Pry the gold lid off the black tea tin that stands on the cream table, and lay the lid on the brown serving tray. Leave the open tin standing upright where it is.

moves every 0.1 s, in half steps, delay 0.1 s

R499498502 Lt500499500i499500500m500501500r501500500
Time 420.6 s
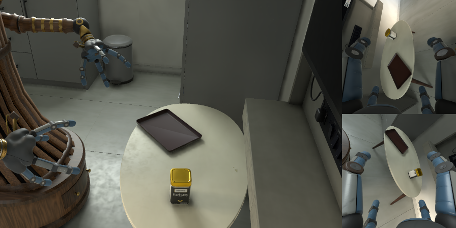C534 R417676455565553555566496425196t500390679i609500679m500609679r391500679e306633497 L434672590551552432415518451195t500610679i610500679m500390679r390500679e296622629

R510492503501504502500t500506500i494500500m500494500r506500500 L506496491503504495500t500494500i494500500m500506500r506500500
R524484504503508505500t500512500i489500500m500489500r511500500 L520492480509510490500t500488500i488500500m500512500r512500500
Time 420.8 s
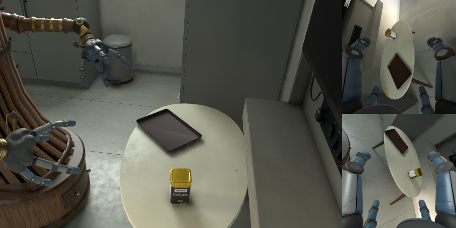C534 R418676455565553554565497424196t500392679i608500679m500608679r392500679e307633497 L435671589551552432415520452195t500608679i608500679m500392679r392500679e297622630

R535476507504512507500t500511500i489500500m500489500r511500500 L529488468512516485500t500489500i488500500m500512500r512500500
R544472507506516510500t500508500i489500500m500489500r511500500 L535486462515518481500t500491500i489500500m500511500r511500500
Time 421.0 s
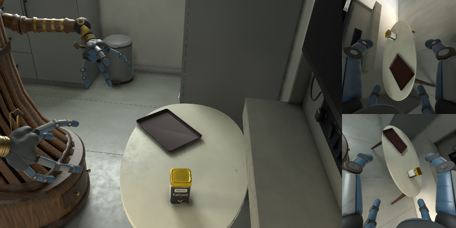C534 R422673455566554552562501421178t500401679i599500679m500599679r401500679e308633498 L438670586550553431413527459177t500599679i598500679m500402679r402500679e300624631

R547468508506518510500t500506500i489500500m500489500r511500500 L540482459516520477500t500495500i489500500m500511500r511500500
R551464509506518510500t500505500i489500500m500489500r511500500 L540480457516522477500t500495500i489500500m500511500r511500500
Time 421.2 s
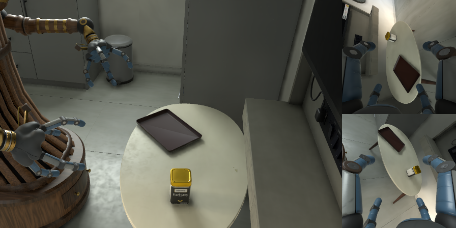C534 R427670456567556549556505417168t500405679i593500679m500593679r407500679e310634498 L443669581549553431413537467167t500594679i592500679m500408679r408500679e305626632

R554464508506520510500t500506500i489500500m500489500r511500500 L541482455516522477500t500494500i489500500m500511500r511500500
R557464511508522510500t500507500i489500500m500489500r511500500 L543482455517522475500t500493500i489500500m500511500r511500500
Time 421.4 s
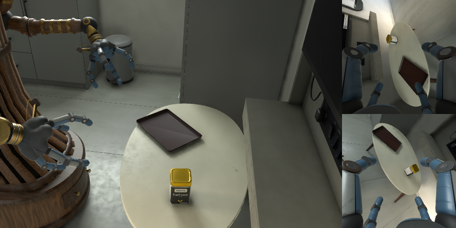C534 R433666457568558545550509414158t500409679i586500679m500586679r414500679e312635498 L447667576547553430414546477157t500591679i585500679m500415679r415500679e310629633

R557462511508522508500t500508500i496500500m500496500r504500500 L541482455517522475500t500492500i489500500m500511500r511500500
R555462510508522508500t500508500i496500500m500496500r504500500 L541482455517520475500t500492500i495500500m500505500r505500500
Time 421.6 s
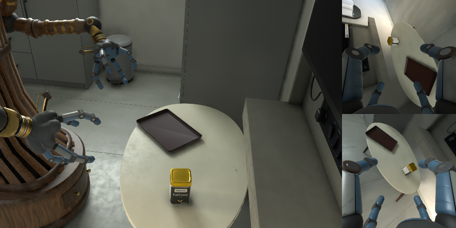C534 R440662458569559541542514410147t500414679i580500679m500580679r419500679e315635498 L452665571546554429418556488145t500586679i579500679m500421679r421500679e316631633

R556462508508522508500t500508500i497500500m500497500r503500500 L541482455517520475500t500491500i495500500m500505500r505500500
R556460508508522508500i485500499m500485499r515500499 L541480455516522477500t500491500i496500500m500504500r504500500
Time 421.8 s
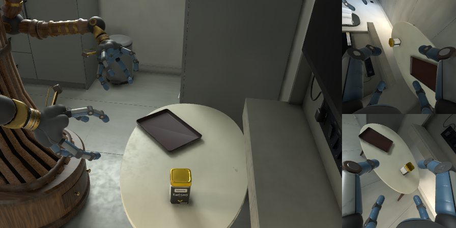C534 R446659458570560538533519408141t500419679i579500679m500579679r421500679e319636499 L457663565546554429423564499137t500581679i576500679m500424679r424500679e322633633

R555460510506522508500t500499500i499500500m500499500r501500500 L541480455516522477500t500502500i498500500m500502500r502500500
R555462510507522506500t500499500i500500499m500500499r500500499 L541482455517522475500t500493500i484500499m500516499r517500499
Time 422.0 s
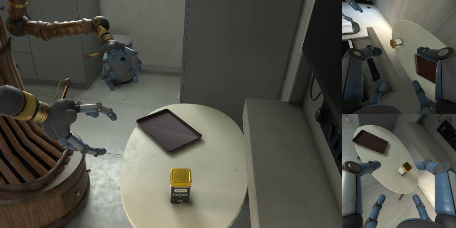C534 R452654459571562533525522406132t500421679i572500679m500572679r428500679e324637499 L461661560544554429429570509131t500577679i574500679m500426679r426500679e329635632

R555462510509522506500t500502500i506500500m500506500r494500500 L541482455517522475500t500499500i499500500m500501500r501500500
R556462508509522506500 L541480455515522475500t500496500
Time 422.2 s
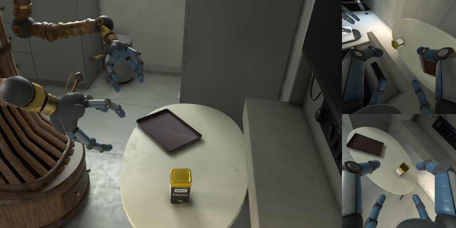C534 R459650460572563529516526405136t500420679i576500679m500576679r424500679e328637499 L466659555543555428437575520121t500574679i566500679m500434679r434500679e336636631

R555462510509522506500 L541480455515522475500t500498500
R555462510507522506500 L539482454514522477500
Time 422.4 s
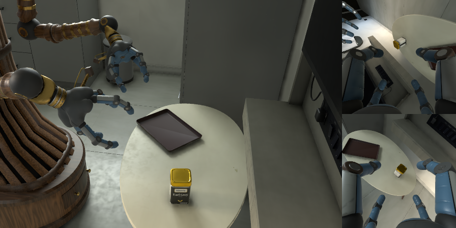C534 R465647461573564526507530405135t500422679i577500679m500577679r423500679e334637499 L471657550542555428447580530126t500574679i572500679m500428679r428500679e343637629

R555460510507522504500 L541482455514522477500
R557460511509524504500 L541480455515524475500
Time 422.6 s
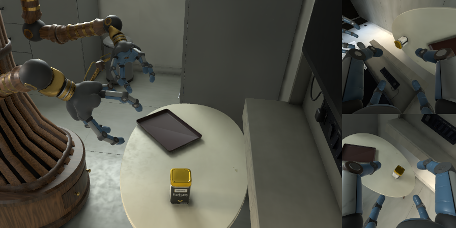C534 R472643462573564522499533406135t500423679i577500679m500577679r423500679e340638499 L476656545541555427457582538125t500573679i572500679m500428679r428500679e350638627

R555462510509524504500 L541480455515522475500
R555462510507522504500 L541482455515522475500
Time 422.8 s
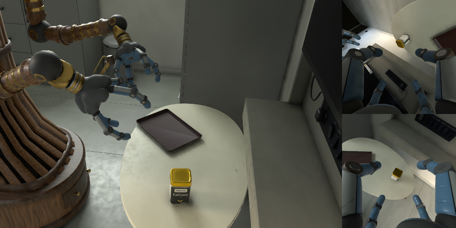C534 R478639463574565517489537408135t500423679i577500679m500577679r423500679e346637500 L480654539540556427469583546125t500573679i572500679m500428679r428500679e356638624

R555462510508522502500 L539480454515522475500
R557462511508524502500 L540480457515522475500
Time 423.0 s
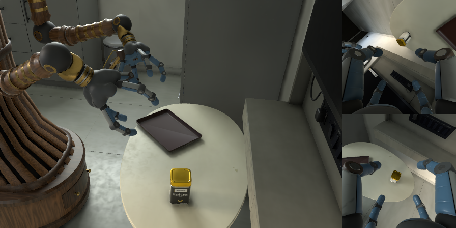C534 R485635463574566513481540410135t500423679i577500679m500577679r423500679e353637501 L485652534538556427482583553125t500573679i572500679m500428679r428500679e363637621

R555460510508524502500 L540480457513522474500
R555460510508524502500 L541480455513522474500
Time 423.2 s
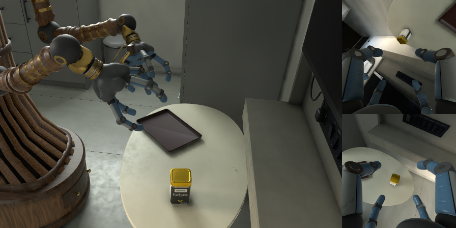C534 R491631464575566509472542414135t500423679i577500679m500578679r423500679e359636502 L490650529537556426495581559125t500573679i572500679m500428679r428500679e369636618

R555462510508524502500 L541480455513522474500
R555462510508522500500 L541480455513524474500
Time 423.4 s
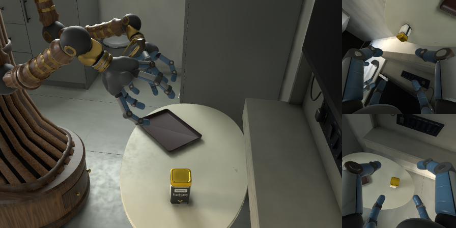C534 R497627465574567504464545418135t500423679i577500679m500578679r423500679e366634503 L494648524536556426508577563125t500573679i572500679m500428679r428500679e376635615

R553462510508522500500e562482523 L541482455513524474500
R549466511508522500500 L539480454512522476500
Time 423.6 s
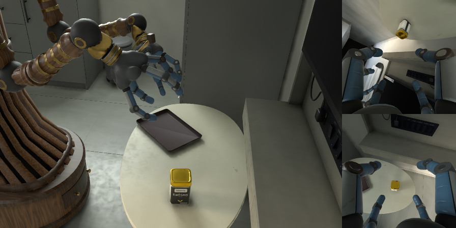C534 R504623465574567500458548423135t500423679i577500679m500578679r423500679e373632505 L499646519535557425522573565125t500573679i572500679m500428679r428500679e383633612

R545468510506520500500 L536480458512520476500
R539470508504518499500 L535482462510518478500
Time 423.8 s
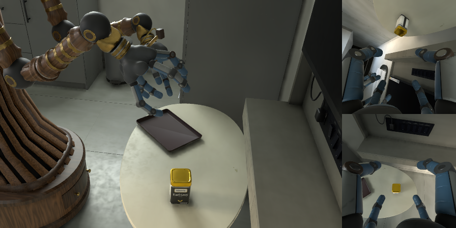C534 R509620466574567497452550428135t500423679i577500679m500578679r423500679e379630507 L504644514534557425533567566125t500573679i572500679m500428679r428500679e389631609

R535474509504516499500 L529484466509516480500
R531476506504514499500 L526486474508514484500
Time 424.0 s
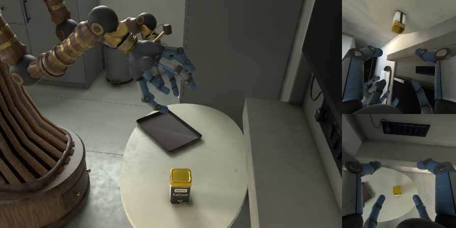C534 R513617467574567493447551432135t500423679i577500679m500578679r423500679e383628509 L507643510533557425543562566125t500573679i572500679m500428679r428500679e393629607

R522482504502508499500 L517490484505510489500
hold
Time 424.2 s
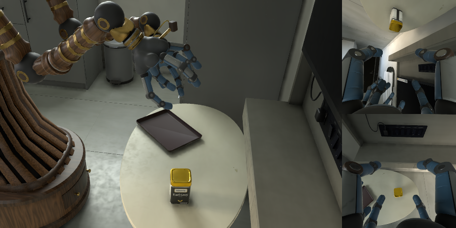C534 R516615467574567492445552435135t500423679i577500679m500578679r423500679e386627510 L510642507532558425548558565125t500573679i572500679m500428679r428500679e396628606

L498496499
R497496503500500500500
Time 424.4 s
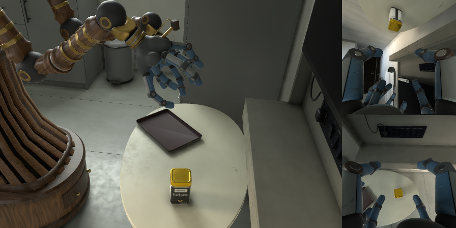C534 R516615467574567492445552435135t500423679i577500679m500578679r423500679e386627510 L510642507532558425549558565125t500573679i572500679m500428679r428500679e397628606

hold
hold
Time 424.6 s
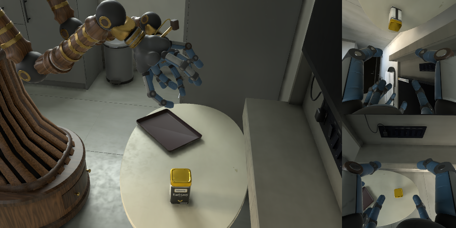C534 R516615467574567492445553435135t500423679i577500679m500578679r423500679e386626510 L510642507532558425549558565125t500573679i572500679m500428679r428500679e396628606

R498500499
hold
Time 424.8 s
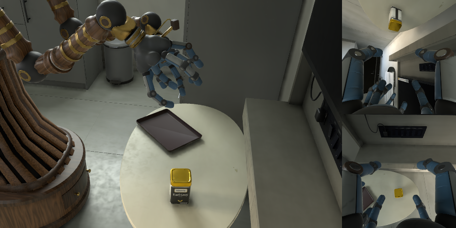C534 R516615467574567492445552435135t500423679i577500679m500578679r423500679e386626510 L510642507532558425549558565125t500573679i572500679m500428679r428500679e396628606

R496498501
hold
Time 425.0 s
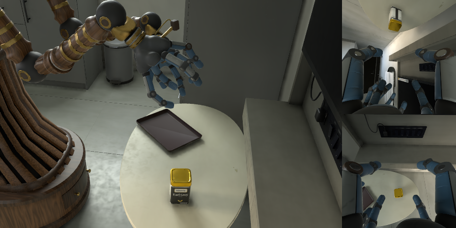C534 R516615467574567492445552435135t500423679i577500679m500578679r423500679e386627510 L510642507532558425549558565125t500573679i572500679m500428679r428500679e396628606

hold
L498498501
R498500499 L498500501
R498506499e504506501 L498506501e502508499
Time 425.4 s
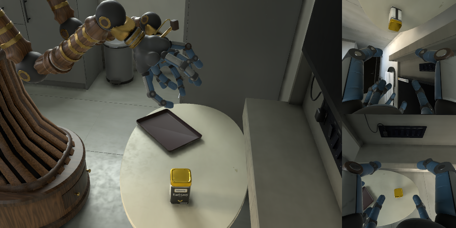C534 R516615467574567492445552435135t500423679i577500679m500578679r423500679e386627510 L509642507532558425549558565125t500573679i572500679m500428679r428500679e396628606

R498514501e504516501 L498514501e502516499
R499524504e504526501 L498524501e504526499
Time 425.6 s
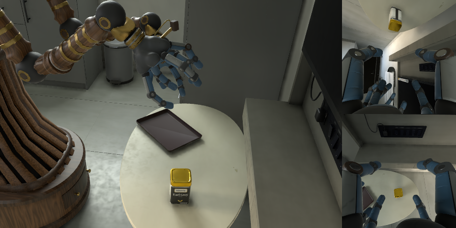C534 R516616467574567492445552435135t500423679i577500679m500578679r423500679e386628510 L509643507532558425549558565125t500573679i572500679m500428679r428500679e396630606

R499530502e504532501 L499530502e504532499
R498538501e502538501 L499538502e504538499
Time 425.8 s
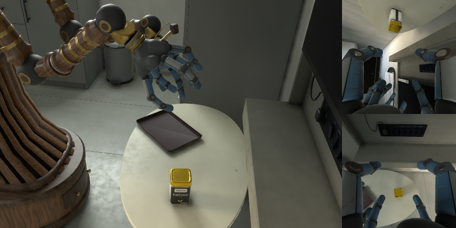C534 R516620467574567492445552435135t500423679i577500679m500578679r423500679e386632510 L509647507532558425549558565125t500573679i572500679m500428679r428500679e396633606

R498544501e498542499 L498544501e502540499
R498548501e496542499 L498548501e500540500
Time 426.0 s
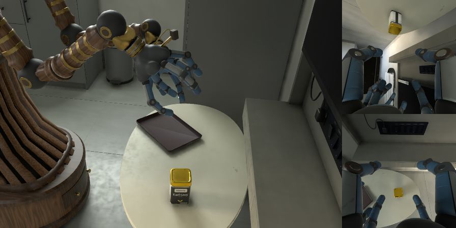C534 R516624467574567492445552435135t500423679i577500679m500578679r423500679e386637510 L509651507532558425549558565125t500573679i572500679m500428679r428500679e396638606

R498542501e500540500 L498544501e502538499
R498540501e502540501 L499540502e502538499
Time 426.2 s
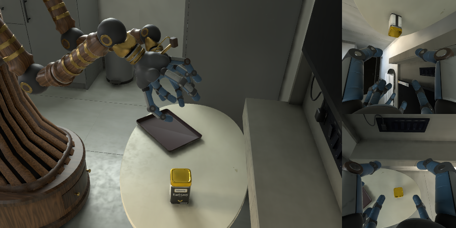C534 R516630467574567492445552435135t500423679i577500679m500578679r423500679e385641510 L509657507532558425549558565125t500573679i572500679m500428679r428500679e396642606

R499540502e502540501 L499538502e504540499
R499540502e502540501 L498538499e504540499
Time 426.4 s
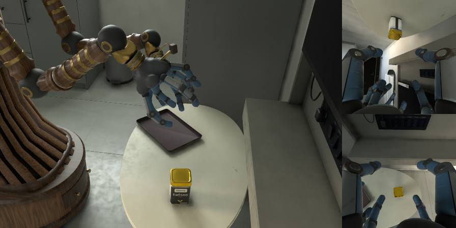C534 R516635467574567492445552435135t500423679i577500679m500578679r423500679e385646510 L509662507532558425549558565125t500573679i572500679m500428679r428500679e396647606

R498536501e504538501 L498536499e504538499
R498536501e504538501 L498538501e502538499
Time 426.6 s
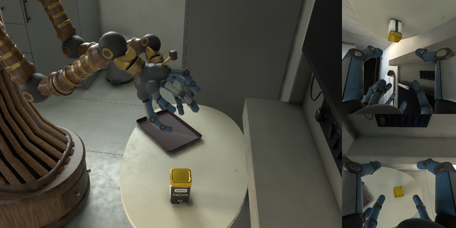C534 R516639467574567492445552435135t500423679i577500679m500578679r423500679e385651510 L509666507532558425549558565125t500573679i572500679m500428679r428500679e396651606

R498536501e504538501 L499538502e502538499
R500536500e504538499 L499536502e504538499
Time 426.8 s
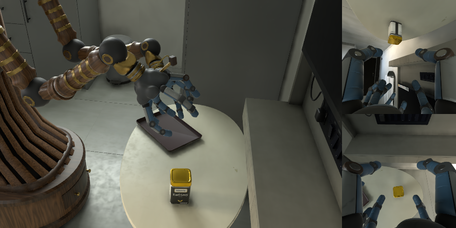C534 R516644467574567492445553435135t500423679i577500679m500578679r423500679e385655510 L509671507532558425549558565125t500573679i572500679m500428679r428500679e396656606

R500538500e502538499 L499538502e504538499
R498538501e502538501 L498538501e502538499
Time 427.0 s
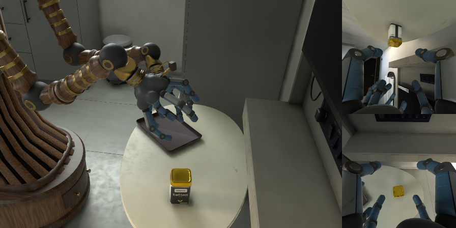C534 R516648467574567492445552435135t500423679i577500679m500578679r423500679e385659510 L510675507532558425549558565125t500573679i572500679m500428679r428500679e396660606

R498536501e502538501 L498536499e502538499
R498534501e504538501 L498534499e504538499
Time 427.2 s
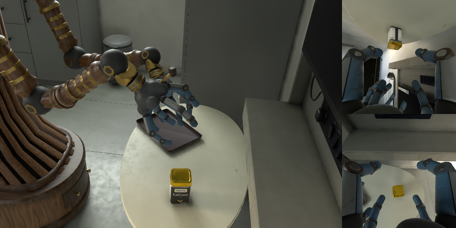C534 R516652467574567492445553435135t500423679i577500679m500578679r423500679e385664510 L509679507532558425549558565125t500573679i572500679m500428679r428500679e396664606

R499538502e502540501 L499538502e504540499
R499538502e504540501 L499538502e502540499
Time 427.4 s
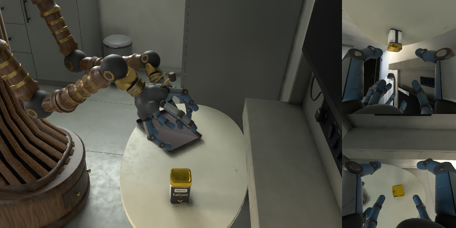C534 R516656467574567492445553435135t500423679i577500679m500578679r423500679e385668510 L509683507532558425549558565125t500573679i572500679m500428679r428500679e396669606

R498540501e502540501 L498538501e502540499
R498538501e502540501 L498538501e502540499
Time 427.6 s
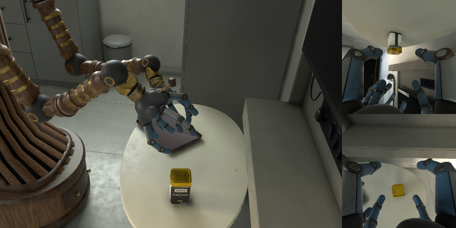C534 R516661467574567492445553435135t500423679i577500679m500578679r423500679e385673510 L509688507532558425549558565125t500573679i572500679m500428679r428500679e396673606

R498538501e502540501 L498540501e502540499
R500538500e504540501 L500540500e504540499
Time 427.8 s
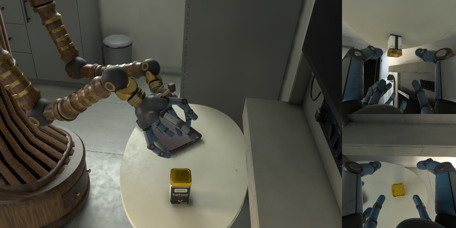C534 R516666467574567492445553435135t500423679i577500679m500578679r423500679e385677510 L509693507532558425549558565125t500573679i572500679m500428679r428500679e396678606

R500540500e502540501 L500540500e504540499
R498540501e502540501 L499540502e502540499
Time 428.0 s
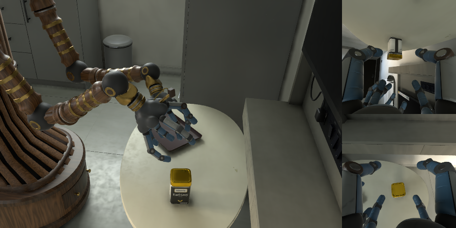C534 R516670467574567492445553435135t500423679i577500679m500578679r423500679e385682510 L509697507532558425549558565125t500573679i572500679m500428679r428500679e396683606

R498538501e502540501 L498538501e502540501
R499536502e502540499 L498536501e502540501
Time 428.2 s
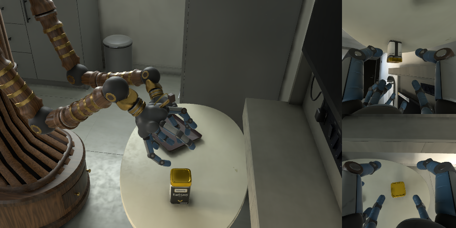C534 R516675467574567492445553435135t500423679i577500679m500578679r423500679e385686510 L509702507532558425549558565125t500573679i572500679m500428679r428500679e396687606

R499538502e502540499 L500538500e502540499
R498538501e502540501 L500538500e502540499
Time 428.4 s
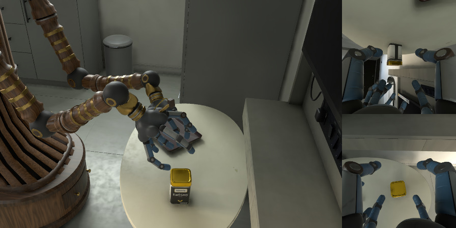C534 R516679467574567492445552435135t500423679i577500679m500577679r423500679e385691510 L509706507532558425549558565125t500573679i572500679m500428679r428500679e396692606

R498532499e506538502 L498532501e504540499
R500522500e510532503 L498522501e504534499
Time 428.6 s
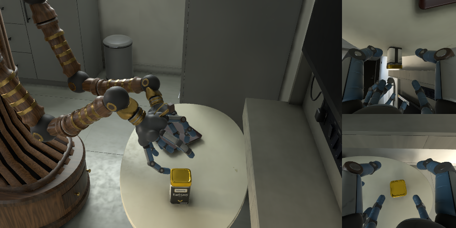C534 R516684467574567492445552435135t500423679i577500679m500578679r423500679e386695510 L509710507532558425549558565125t500573679i572500679m500428679r428500679e396696606

R499514502e506520502 L500514500e504522499
R498506501e502508501 L500506500e504508499
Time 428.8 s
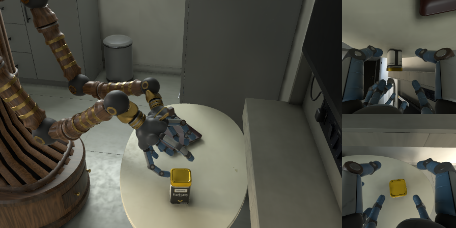C534 R516686467574567492445553435135t500423679i577500679m500578679r423500679e387698510 L509713507532558425549558565125t500573679i572500679m500428679r428500679e397699606

hold
hold
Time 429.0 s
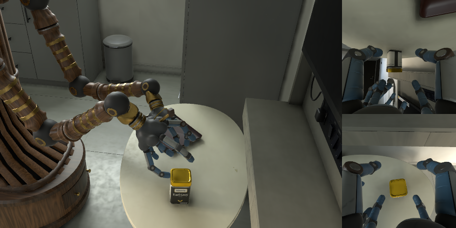C534 R516686467574567492445553435135t500423679i577500679m500578679r423500679e386698510 L509713507532557425549558565125t500573679i572500679m500428679r428500679e397699606

hold
R510506501502500509500 L504506493504508501500
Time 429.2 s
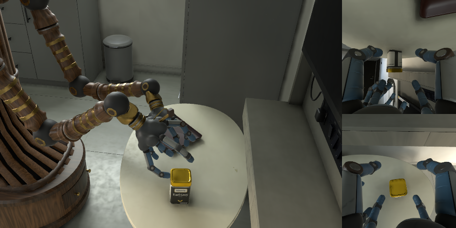C534 R516686467574567492445553435135t500423679i577500679m500578679r423500679e386698510 L509713507532558425549558565125t500573679i572500679m500428679r428500679e397699606

R523512500502502517500 L511512482510514501500
R533516500502502523500 L519518476514518502500
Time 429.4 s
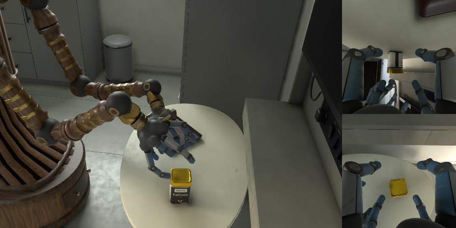C534 R518688467569571492442550436135t500423679i577500679m500578679r423500679e391695511 L510715505528560425552556565125t500573679i572500679m500428679r428500679e401697604

R535518499503500528500 L520518472516522502500
R537518499503500530500 L522518471516526502500
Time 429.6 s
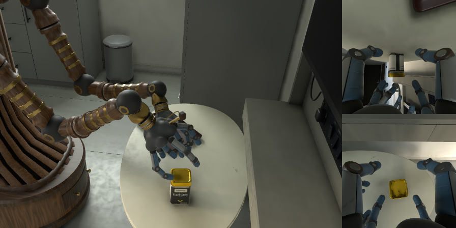C534 R522691467562578493437544436135t500423679i577500679m500578679r422500679e399691511 L513717502521565427557553563125t500573679i572500679m500428679r428500679e407693601

R539518500505502530500 L523520469517528505500
R535516499503502528500 L521520468517526505500
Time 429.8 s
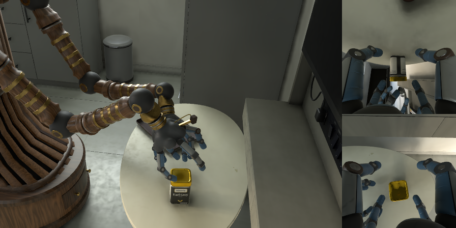C534 R526694467552585494432537437135t500423679i577500679m500578679r422500679e408684510 L515720498512570429563550560125t500573679i572500679m500428679r428500679e416687598

R531516500502500525500 L516516469514524504500
R523518500501500521500 L512514464510518503500
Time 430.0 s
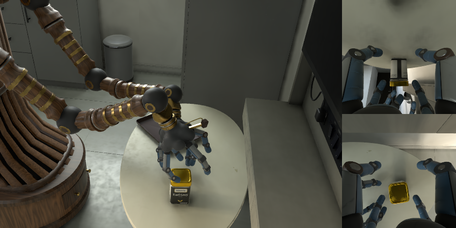C534 R530696467543590495428531438135t500423679i577500679m500578679r422500679e415679509 L517723495505573432568548556125t500573679i572500679m500428679r428500679e423680594

R516522500503502513500 L509514459506510502500
R508530502500500506500 L503514457504504499500
